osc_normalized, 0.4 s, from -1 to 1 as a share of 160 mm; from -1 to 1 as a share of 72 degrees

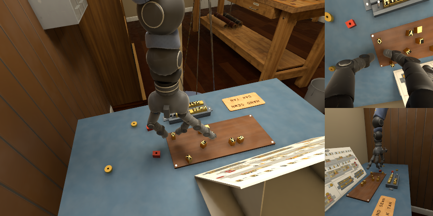R 202 -852 83, 0 0 -100, 96 27 0, 73, tips 0 -22 176, 15 21 178, -15 125 156. Base. Camera 353 -1179 528, -34 65 -68, 92 38 -10

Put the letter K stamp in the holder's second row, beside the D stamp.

[0.029, -0.036, -0.003, 0.004, 0.002, -0.600, 0.05, 0.000, 0.000, 0.000, 0.000, 0.000, 0.000, 0.000, 0.000, 0.000, 0.000, 0.000, 0.000]
